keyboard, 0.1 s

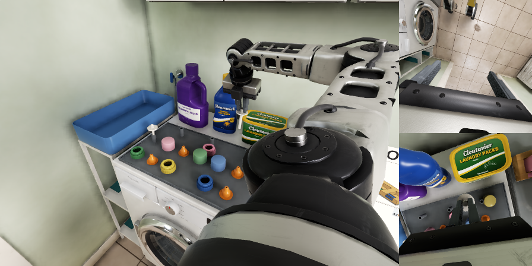R 152 315 618, 19 94 29, 83 0 -56, 13. L -365 63 -60, 0 100 0, -45 0 -89, 110. Base. Head -63 34. Camera 514, 0 57 83, 100 0 0

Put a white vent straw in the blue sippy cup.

R> d22 r2 s9 e2 x4
